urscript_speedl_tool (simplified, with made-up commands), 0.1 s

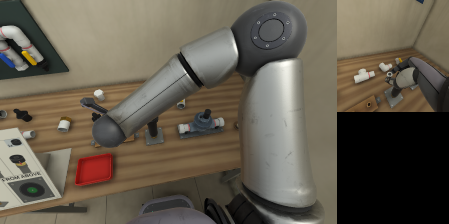R -129 406 287, -41 82 40, 70 0 71, 0, tips 13 32 104, 13 50 105, 5 38 54, -8 36 48. Base. Head -9 55. Camera 624, 0 82 57, 100 0 0

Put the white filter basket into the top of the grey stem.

speedl(in_tool([-0.108, 0.110, -0.074, -0.19, 0.01, 0.18]), a=5)
rq_move(255)
set_thumb([0.000, 0.000, 0.000])
set_index([0.000, 0.000, 0.000])
set_middle([0.000, 0.000, 0.000])
set_ring([0.000, 0.000, 0.000])
set_base([0.000, 0.000, 0.00])
set_head([0.00, 0.00])
